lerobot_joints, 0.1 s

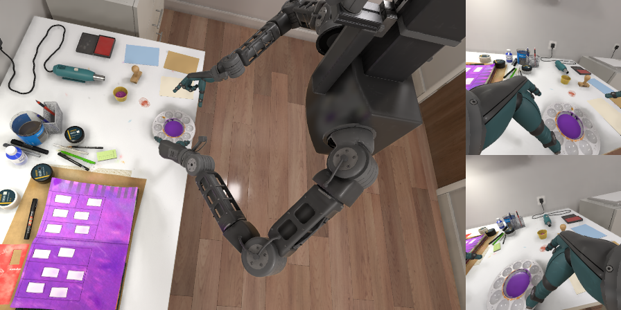R joints 5 55 -47 120 -6 -39 117, 463 -162 110, 29 62 -73, 91 -42 0, 72, tips 15 -12 123, 15 106 124, 6 43 74, -10 40 66. L joints 41 45 -79 104 -164 27 -80, 500 37 104, 1 -67 -74, -100 -1 0, 72, tips 15 12 123, 15 -106 124, 6 -43 74, -10 -40 66. Torso joints 478. Base. Camera 466 562 1173, -17 -42 -89, -98 -5 21
{"right_j1.pos": 5.2, "right_j2.pos": 55.5, "right_j3.pos": -46.9, "right_j4.pos": 119.6, "right_j5.pos": -6.2, "right_j6.pos": -39.3, "right_j7.pos": 116.9, "right_grip.pos": 75, "right_thumb_x.pos": 15.1, "right_thumb_y.pos": -12.3, "right_thumb_z.pos": 123.0, "right_index_x.pos": 15.3, "right_index_y.pos": 105.6, "right_index_z.pos": 123.8, "right_middle_x.pos": 6.0, "right_middle_y.pos": 43.4, "right_middle_z.pos": 74.1, "right_ring_x.pos": -10.1, "right_ring_y.pos": 40.2, "right_ring_z.pos": 66.3, "left_j1.pos": 41.0, "left_j2.pos": 45.3, "left_j3.pos": -78.6, "left_j4.pos": 104.0, "left_j5.pos": -164.5, "left_j6.pos": 27.4, "left_j7.pos": -79.9, "left_grip.pos": 75, "left_thumb_x.pos": 15.1, "left_thumb_y.pos": 12.3, "left_thumb_z.pos": 123.0, "left_index_x.pos": 15.3, "left_index_y.pos": -105.6, "left_index_z.pos": 123.7, "left_middle_x.pos": 6.0, "left_middle_y.pos": -43.3, "left_middle_z.pos": 74.1, "left_ring_x.pos": -10.0, "left_ring_y.pos": -40.4, "left_ring_z.pos": 65.7, "t1.pos": 477.8, "forward.pos": 0.0, "left.pos": 0.0, "turn_left.pos": 0.0}

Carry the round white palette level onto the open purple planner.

{"right_j1.pos": 5.4, "right_j2.pos": 55.9, "right_j3.pos": -46.9, "right_j4.pos": 120.3, "right_j5.pos": -5.7, "right_j6.pos": -39.8, "right_j7.pos": 116.8, "right_grip.pos": 74, "right_thumb_x.pos": 14.9, "right_thumb_y.pos": -12.0, "right_thumb_z.pos": 123.1, "right_index_x.pos": 15.6, "right_index_y.pos": 105.6, "right_index_z.pos": 124.2, "right_middle_x.pos": 6.0, "right_middle_y.pos": 43.4, "right_middle_z.pos": 74.0, "right_ring_x.pos": -10.0, "right_ring_y.pos": 40.2, "right_ring_z.pos": 66.2, "left_j1.pos": 41.4, "left_j2.pos": 45.6, "left_j3.pos": -78.6, "left_j4.pos": 104.7, "left_j5.pos": -164.1, "left_j6.pos": 27.9, "left_j7.pos": -80.0, "left_grip.pos": 74, "left_thumb_x.pos": 15.0, "left_thumb_y.pos": 11.9, "left_thumb_z.pos": 123.1, "left_index_x.pos": 15.6, "left_index_y.pos": -105.6, "left_index_z.pos": 124.2, "left_middle_x.pos": 6.0, "left_middle_y.pos": -43.3, "left_middle_z.pos": 74.0, "left_ring_x.pos": -10.0, "left_ring_y.pos": -40.4, "left_ring_z.pos": 65.6, "t1.pos": 452.9, "forward.pos": 0.0, "left.pos": 0.1, "turn_left.pos": 0.0}
